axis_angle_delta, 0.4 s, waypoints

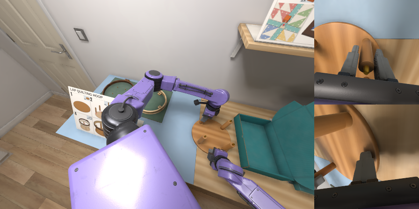R 434 17 877, 44 38 -81, -61 -54 -58, 0. L 525 189 932, 0 0 -100, 86 51 0, 33. Base. Head 58 54. Camera 87 63 1533, 31 51 -80, 85 -52 0

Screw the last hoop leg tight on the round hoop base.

right position: 0.0 -0.1 -0.4; rotation: -0.98 -0.18 -0.08 0.6; gripper: 0.0
left position: 0.0 0.0 0.0; rotation: 0.00 0.00 1.00 59.1
base: 0.1 0.0 0.0
head: -0.1 0.0
